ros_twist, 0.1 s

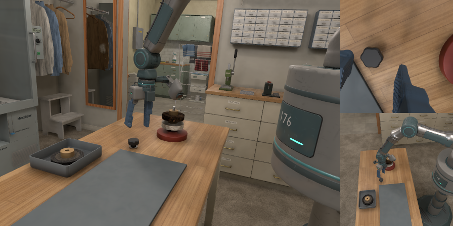R 503 -403 913, -1 0 -100, -89 -45 1, 60. Base. Camera 486 474 1202, -9 -96 -26, -100 7 7

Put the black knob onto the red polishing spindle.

twist: {linear: {x: 0.039, y: 0.026, z: -0.064}, angular: {x: 0.01, y: -0.01, z: 0.07}}
gripper: {position: 0.060}
cmd_vel: {linear: {x: 0.000, y: 0.000}, angular: {z: 0.00}}
